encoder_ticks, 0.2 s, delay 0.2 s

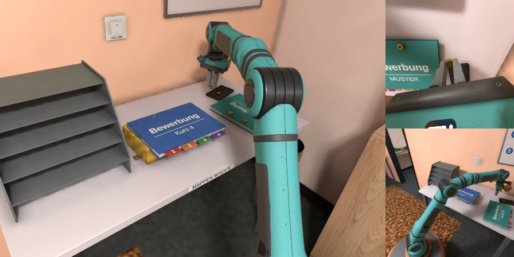R joints 36 31 65 0 83 42, 790 -528 98, -1 0 -100, 98 21 -1, 16. Base. Camera 60 382 641, 56 -62 -56, -70 -70 8
2455,2403,2792,2045,2996,2527,16,0,0,2048

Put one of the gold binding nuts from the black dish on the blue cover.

2390,2320,2892,2045,2982,2074,11,0,0,2048
